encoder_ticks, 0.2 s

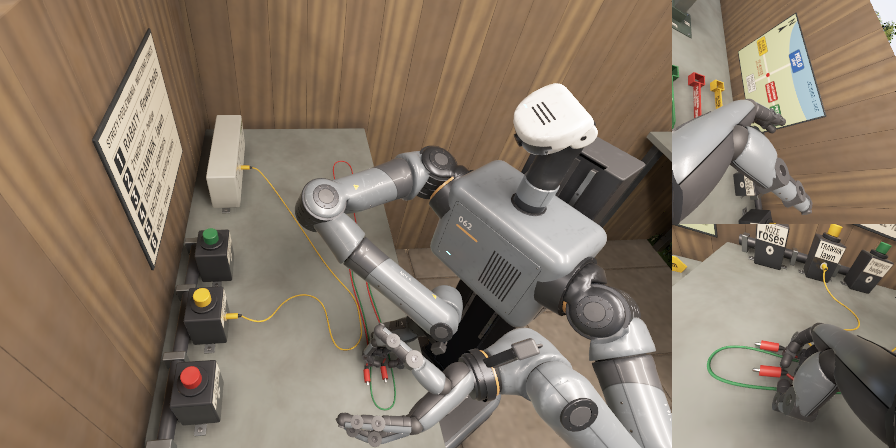R joints 91 31 -97 126 -125 97 -6, 352 -4 1, 21 26 -94, 65 -76 -7, 6, tips 17 30 107, 25 63 109, 6 44 75, -13 40 67. L joints 37 63 -1 128 -125 60 -38, 547 96 414, 52 -85 8, -80 -46 39, 96, tips 17 13 122, 29 -106 123, 6 -107 125, -18 -107 121. Torso joints 586. Base. Camera 727 225 931, -43 -52 -73, -81 58 6
3085,2398,943,3477,631,3151,1977,6,17,30,107,25,63,109,6,44,75,-13,40,67,2465,2763,2040,3499,622,2730,1619,96,17,13,122,29,-106,123,6,-107,125,-18,-107,121,586,0,0,2048

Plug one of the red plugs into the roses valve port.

3087,2400,945,3476,633,3150,1973,0,17,35,107,25,59,108,6,44,75,-13,40,67,2465,2763,2040,3499,622,2730,1619,96,17,13,122,29,-106,124,6,-107,125,-18,-107,121,586,0,0,2048
